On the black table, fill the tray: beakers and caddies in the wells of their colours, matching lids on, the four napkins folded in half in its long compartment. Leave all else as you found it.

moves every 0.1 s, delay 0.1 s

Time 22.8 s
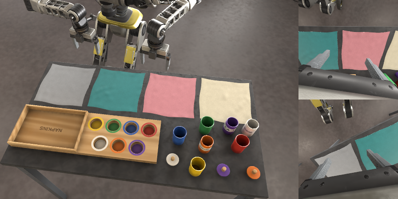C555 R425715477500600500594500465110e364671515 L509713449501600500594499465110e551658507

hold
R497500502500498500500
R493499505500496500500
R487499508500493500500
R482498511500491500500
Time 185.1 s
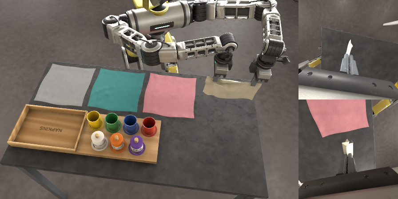C555 R577713427500600500515500599002e505670427 L618713420500600500485500401002e634667490

hold
hold
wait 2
R493500499499499500500 L494500501500499500500
R486500497499498500500 L488499501499497500500
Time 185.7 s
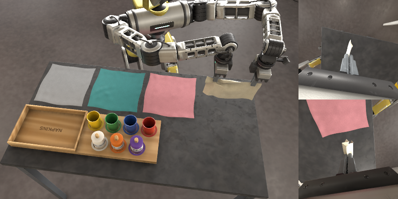C555 R576713427500600500514500599002e504670426 L618713420500600500485500401002e634667490

R479499495499496500500 L481499501498496500500e499495501
R475499495499495500500 L476499502498495500500
R470499495498494500500e470497483 L470498504498494500500
R466500494498493501500e467496484 L466498504498493500500
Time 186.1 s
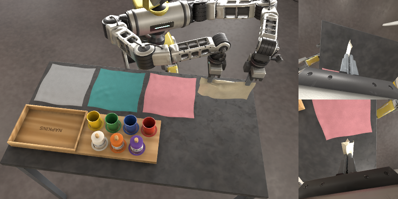C555 R567712425501600498508502600002e494669419 L609712421500600497492497400002e633665490

R463499493498493501500 L465498504498492500500
R463499492497493500500 L464498503498492500500
R464499492497492500500 L463498503497492500500
R464499493498492501500 L463499504497492499500e492489490
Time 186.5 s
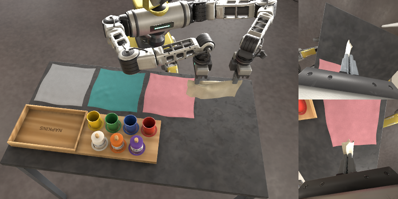C555 R551712422502600493497507600002e478669413 L594711423501600494503494400002e631663487

R464499493498493501500 L464499504498493500500
R464499493497493500500 L463499504498493500500
R465499493497493500500 L463498504498492500500
R465498493498493501500 L463498504498492500500
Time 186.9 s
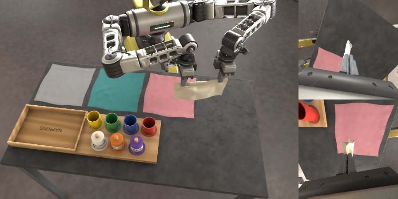C555 R538712419503599490488510599002e466670411 L580711424502600490512490401002e628659482

R466498493498493501500 L464499504498493500500
R466499493498493501500e464500502 L464499503497493500500e481486483
R467499493497493500500 L465499503497493500500
R469498494497493500500 L467499504498493500500
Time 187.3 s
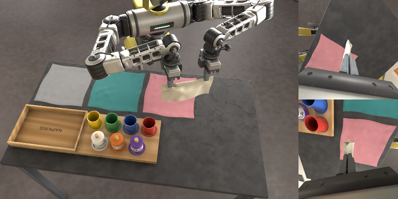C555 R521711416504599486476514596002e447671411 L562710426504599486524486404002e618653473

R474499494498494501500 L472499503499494500500
R480499495499496501500 L477500502499495500500
R485499497499497500500 L483500502499496500500
R490500498499498500500 L489500501
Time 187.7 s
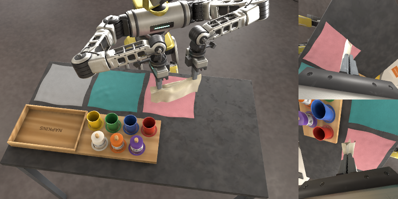C555 R512710414506599484469517594002e439672413 L552710427505599485532484407002e613650469

R495500499 L494500501
hold
hold
hold
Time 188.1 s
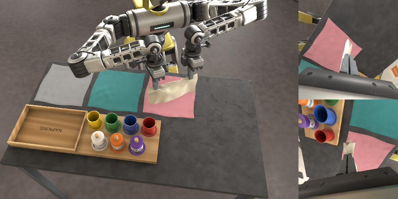C555 R509710414506598484467518593002e436673414 L549710428505599484533483407002e610650467

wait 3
B497500501
B488500504
B474500509
B461500513
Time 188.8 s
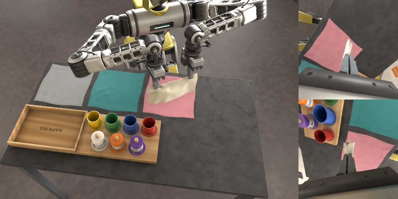C555 R509710415506599484467517593002e436673415 L549710430505599485534484407002e610650470

B451499516
B444499519
L500499500 B439499521
B437499521
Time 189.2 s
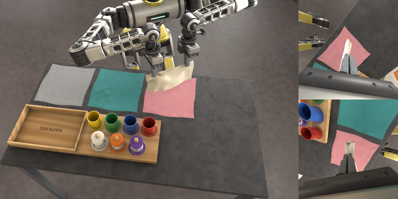C555 R507710435507598484462517591002e434673431 L546710451506599485538483409002e606650493

B439499520
L500500500 B445499519
B453499516
B464499512
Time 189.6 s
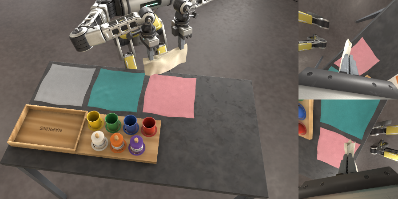C555 R503710462508598484456518588002e430672455 L541710481507599485544483412002e597650530

B476499508
B489500504
B498500498
B501500489
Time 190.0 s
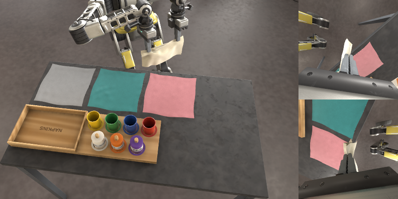C555 R501710471508598484455518587002e429672460 L538710490508599485546483413002e594650538

B501500480
R498500500 L499500500 B500500471
B499500462
B499500454
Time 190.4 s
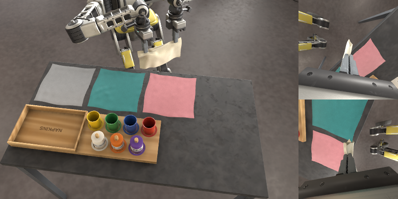C555 R494710469507598484461518590002e420673465 L533710486506599485540483410002e591650528

B499500446
L500500500 B500500440
B500500434
R499500500 B500500429
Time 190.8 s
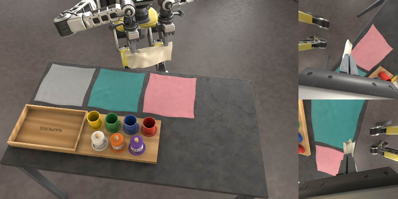C555 R480710470505598483474518595002e407673475 L521710481504599484526483405002e586650515

B500500425
B500500422
L500500500 B500500419
B500500418
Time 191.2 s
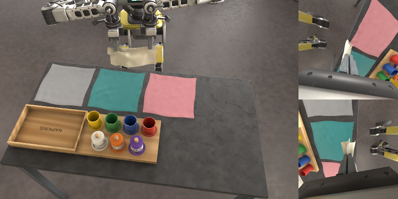C555 R456710475501598482499518598002e384673502 L498710475500599483502483401002e567650490

B500500418
B500500420
B500500422
B500500425
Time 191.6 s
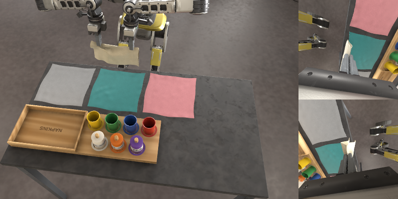C555 R437710484497598483520518596002e374673522 L478710475497599484480483403002e551650476

B500500429
B500500434
B500500440
B500500446
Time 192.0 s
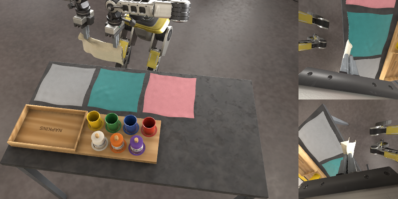C555 R420710497493598484540518590002e367673547 L458710479493599485460483410002e530650465

B500500454
B500500462
R500500499 B500500471
L501500499 B500500480
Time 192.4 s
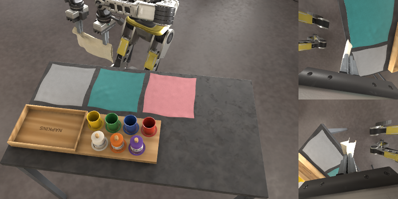C555 R411710507491598485553518583002e366673565 L446710484491599486448483417002e515650460

B500500489
R501500500 B502500498
L501500500 B512500509
B526501521
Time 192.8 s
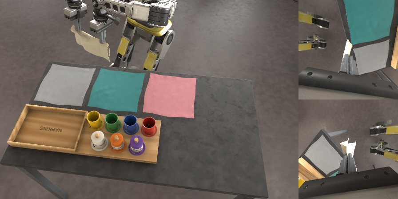C555 R408710510490598485556518581002e366673569 L443710486490599486444483419002e511650459

L500501498500499500500 B540501532
R499501498 B551502540
L500500499 B557502545
B560502547
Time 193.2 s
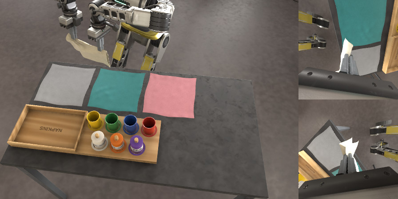C555 R405710491492598484549518586002e357673546 L442710470491598485453483414002e512650448

B559502546
R500500500 B554502542
L501500500 B544502536
B533502527
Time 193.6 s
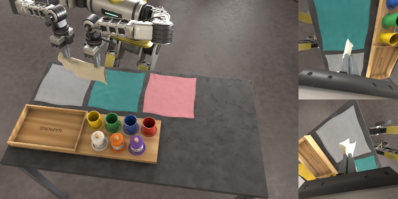C555 R402710455494598484535517592002e346673499 L442710440494599484466483408002e515650429

B519501516
L500499501
R499499502
hold
